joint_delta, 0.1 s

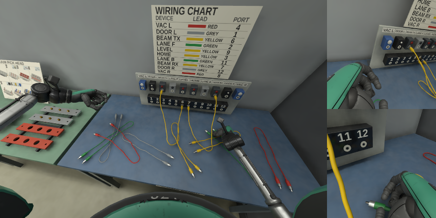R joints -12 25 -4 106 -10 -53 94, 461 -330 8, 47 26 -84, 48 -87 0, 6, tips 18 31 105, 18 61 105, 6 43 73, -10 40 65, -21 39 59. L joints 25 65 -24 87 117 -61 -2, 482 290 217, -22 -73 -65, -97 24 5, 11, tips 17 -28 106, 17 -66 108, 6 -43 74, -10 -40 66, -22 -39 60. Torso joints 384. Base. Head 0 45. Camera 89 0 594, 70 0 -72, 0 -100 0

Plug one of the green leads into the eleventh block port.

R505497497489497506501505t500497501i499505502m499500502r500500502l500500500 L500500500500500500500501t500501500i500500500m500500500r500500500l500500500 B500500500 E500499
